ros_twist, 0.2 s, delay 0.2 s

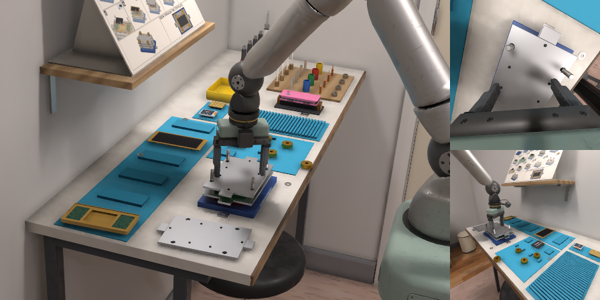R 500 -80 59, 0 1 -100, -87 -49 0, 95. Camera 67 1387 839, 28 -86 -43, -94 -33 5

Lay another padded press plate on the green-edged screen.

twist: {linear: {x: 0.001, y: 0.000, z: -0.006}, angular: {x: 0.00, y: 0.00, z: 0.00}}
gripper: {position: 0.091}
